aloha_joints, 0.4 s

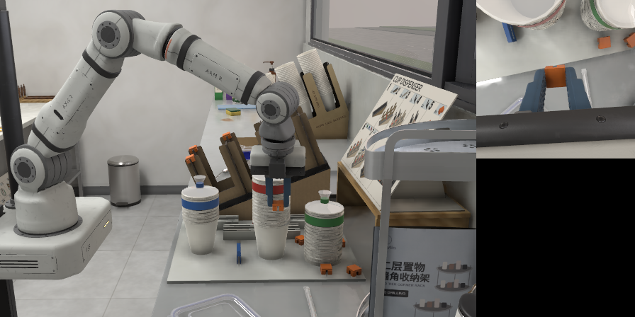R joints 19 34 83 13 67 -109, 635 -146 187, 2 21 -98, 100 -8 0, 23. Torso joints 556. Camera 602 -1214 573, -5 96 -26, 100 5 -1
[0.325, 0.592, 1.442, 0.221, 1.164, -1.905, 0.21, 0.556]

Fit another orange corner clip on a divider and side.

[0.304, 0.430, 1.459, 0.226, 1.274, -1.873, 0.00, 0.556]
